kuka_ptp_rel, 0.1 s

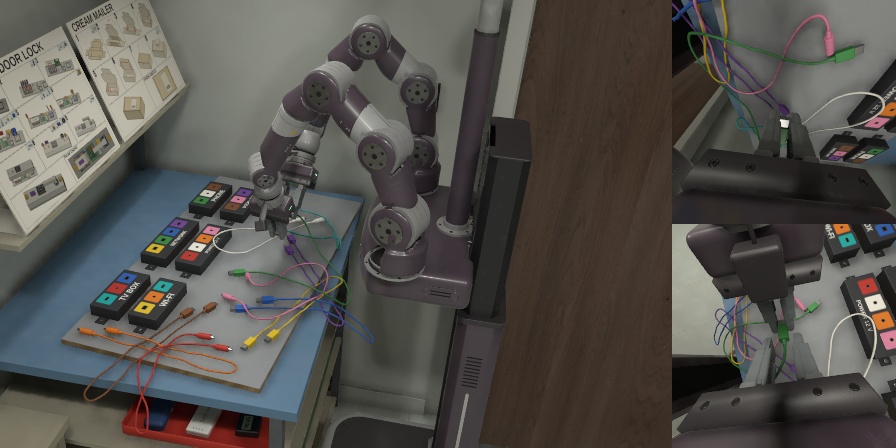R joints -4 6 32 121 75 37 36, 355 -38 161, 11 60 -80, 98 -17 0, 27. L joints -17 18 24 112 45 32 -122, 364 9 130, -7 -37 -93, 98 -17 0, 15. Torso joints 752. Base. Camera -18 1512 1074, 14 -85 -51, -98 -19 6

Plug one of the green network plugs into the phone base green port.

R: PTP_REL {A1 -0.58, A2 0.67, A3 1.62, A4 -1.03, A5 2.21, A6 -0.43, A7 -2.06}
L: PTP_REL {A1 -0.03, A2 -0.07, A3 0.02, A4 0.07, A5 0.04, A6 -0.04, A7 -0.01}
L: GRIP(5.0)
